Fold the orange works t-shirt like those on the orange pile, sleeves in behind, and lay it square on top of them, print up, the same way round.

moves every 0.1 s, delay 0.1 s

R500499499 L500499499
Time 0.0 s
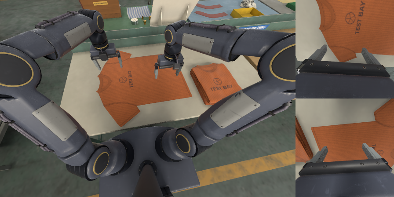C561 R527613349500600500401500483110e568531286 L448608360500600500598500517110e429537285

R502500500500499500500 L499500498500501500500
R505501502500497500496 L497502497500503500496
R509503504500494500500 L495504495500506500500
R512504505500492500495 L494505493500508500496
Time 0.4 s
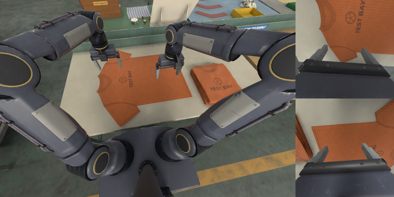C561 R529614350500600500402500478106e568532286 L447609359500600500599500513106e428537284

R515505506500490500500 L492507492500510500500
R518506508500488500495 L491509491500512500495
R520508510500486500500 L490510490500514500500
R522510510501484500495 L488512489500516500494
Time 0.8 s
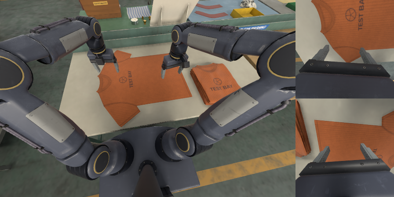C561 R537617354500600499408500461097e569532287 L443613356500600500600500495097e425536282

R523511511501482500500 L487514489500518500500
R524512511500481500494 L487515489500519500494
R524513512500481500500 L488516489500519500500
R523514511501481500494 L489516489500519500495
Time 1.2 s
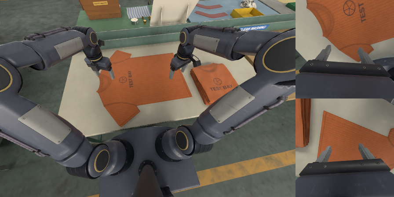C561 R547622359500600500422499438086e571534290 L437620352500600500595500467085e422536279

R522515510501480500500 L488516490500519500500
R520515509500481499494 L489516491500519500494
R519515508500481499500 L490517491500519500500
R518515508500480500495 L490518491501520500494
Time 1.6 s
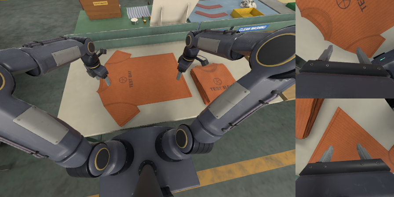C561 R555628363500600500440500420074e572535294 L433627348500600500583500444074e419537278

R517515507500480500500 L491518492501520500500
R515516506501481500494 L492517494500519500495
R514516505501481500500 L492518494499519500500
R513517505500481500494 L492519495500519500494
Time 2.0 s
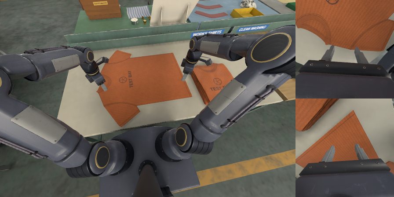C561 R563637367500600500470500405063e575539299 L429636345500600500560500420063e415538279

R512517504500480500500 L493519496500519500500
R510517503501481500500 L495518496500519500500
R509518501501483500500 L495519496500517500500
R508518501500488500500 L495519498500512499500
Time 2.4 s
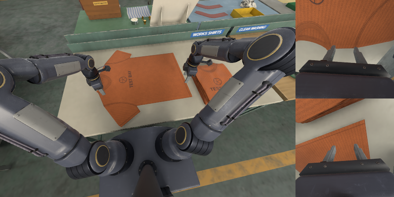C561 R568645368500600500498500400057e577542303 L426645344500600500535500406057e413541281

R507518501500491500500 L496519499500509500500
R506518501500493500500 L496519499501507500500
R505517500500494500500 L497517498501506500500
R504515500500495500500 L497515498500505500500
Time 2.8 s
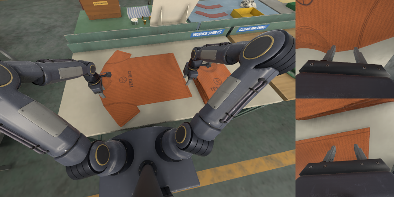C561 R571653369500600499510499400057e579546308 L425653344500600500524500403057e411544285

R503514500501495500500 L498514499500505500500
R502512500501496500500 L499512499500504500500
R501509499500497500500 L499508499500503500500
R501506499 L500506499
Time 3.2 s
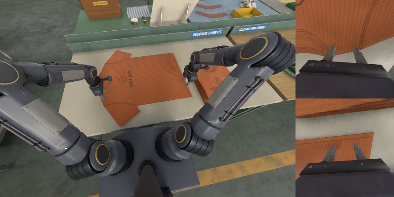C561 R572658369499600500516500401057e580548310 L424658344500600500518500402057e410546288

R501503499500499499500 L500504499500501500500
R500501499
hold
hold
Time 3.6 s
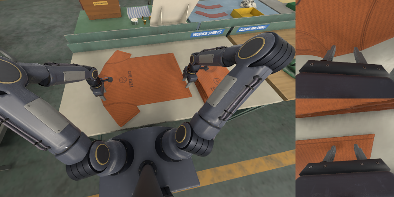C561 R572660369500600500517500401057e580549311 L424660344500600500517499401057e409547289

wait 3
R500498499 L499499498
R500498498
hold
L500499499
hold
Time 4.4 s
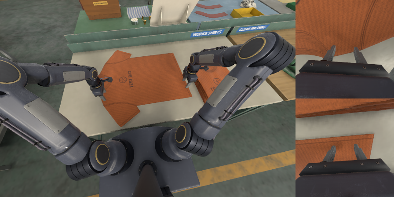C561 R572659369500600500517500401057e580549311 L424659343500600500517500401057e409547289

R500500499
R500502500 L500502499
R500504500 L500504499
R500505499 L500505500
R500505499 L499505500
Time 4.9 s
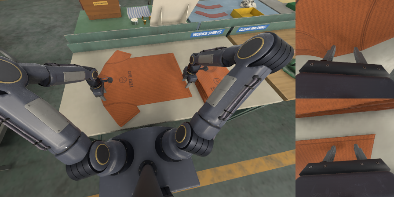C561 R572661369500600500517499401057e580550312 L424661343500600499517499401057e409547290

R500505499 L499505499501500500500
R501505500501500501500 L499505499
R501505500 L500505499
R500505499 L500505500
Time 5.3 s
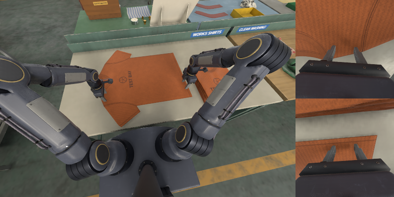C561 R572664369499600500517500401057e581551313 L424664343500600500517500401057e409548291

R499504499 L500505499
R500504499 L499505499
R500503500 L499503499
L500501500
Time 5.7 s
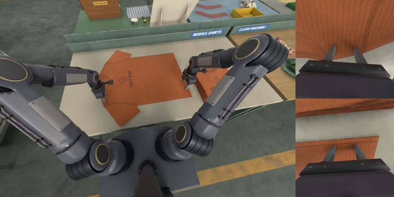C561 R572666369499600500517500401057e581552314 L423666343500600500517500401057e409549292

R500500499
R500499499500500500497 L500499499500500500497
R500499499500500500509
hold
hold
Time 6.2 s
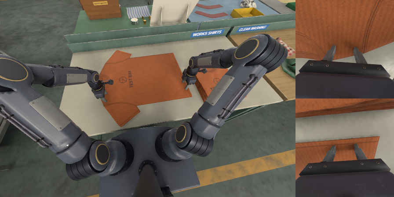C561 R572666369499600500517500401057e581552314 L423666343500600500517500401054e409549292

hold
hold
hold
R500500499 L500501499500500500503
R500501499 L500502499
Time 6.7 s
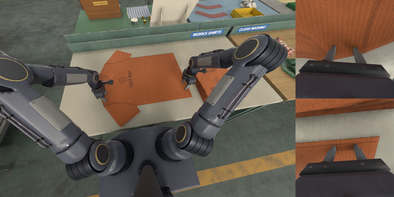C561 R572666369499600500517500401056e581552314 L423666343500600500517500401054e409549292

R500502499 L500502499
R500503499 L500502499
R500503499 L500502499
L500502499500500500497
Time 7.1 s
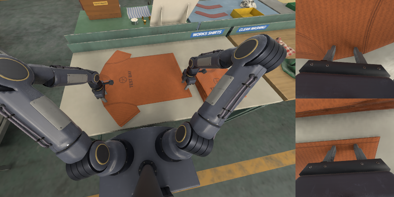C561 R572667370499600500517500401055e581552315 L424666344500600500517500401057e409550293

hold
L500502499500500500490
L500503499500500500505
L500503499500500500509
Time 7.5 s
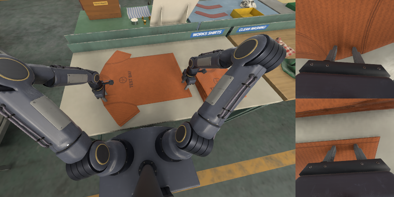C561 R572667370499600500517500401055e581552315 L424666344500600501517501401047e409550293

hold
hold
hold
hold
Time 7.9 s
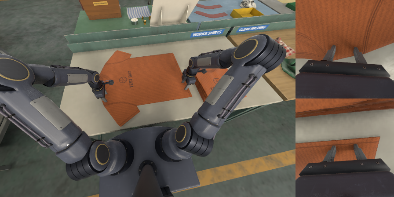C561 R572667370499600500517500401055e581552315 L424666344500600501517501401056e409550293

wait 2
R500502499500500500490 L500502498500500500490
R500502499500500500490 L500502498500500500490
R500502499500500500490
hold
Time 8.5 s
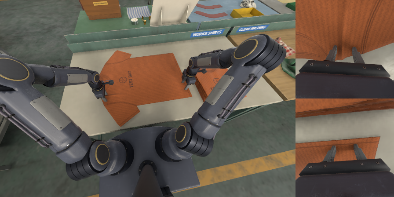C561 R572667370499600500517500401046e581552315 L424666344500600501517501401047e409550293

R500502499500500500503
hold
R500502498500500500494 L499502499500500500493
hold
R500502499500500500490
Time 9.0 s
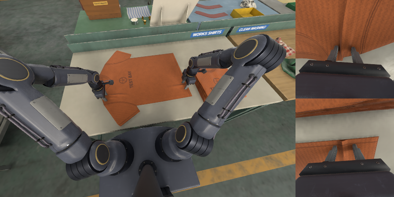C561 R572667370499600500517500401049e581552315 L424666344500600501517501401040e409550293

R500502499500500500490
R500502498500500500490
R500502498500500500503
R500502499500500500494 L500503498500500501492
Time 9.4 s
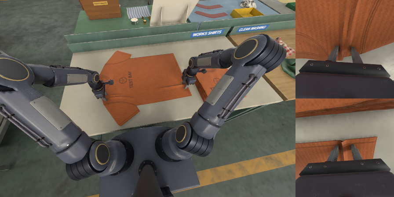C561 R572667370499600500517501402041e581552315 L424666344500600501517501401040e409550293

R500502499500500500490
R500503498500500500490 L499502498
R500502498500500500490
L499502499500500500503
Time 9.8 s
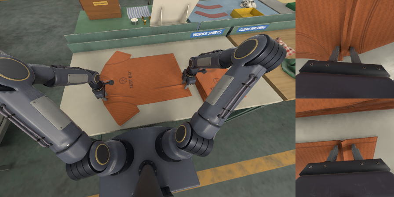C561 R572667370500600500517501402037e581552315 L424666344500600501517501401032e409550293

R500502499500500500503
R500502499500500500493 L499502499500500500494
R500503499500500500490
R500502499500500500490 L499503498500500500490
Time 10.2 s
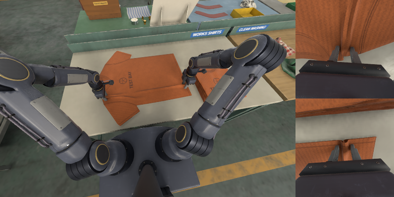C561 R572667370500600500517501402035e581552315 L424666344500600501517501401035e409550293

R500502499500500500490 L499503498500500500490
L499502498499500500490
hold
R500503499500500500493 L500502499500500500493
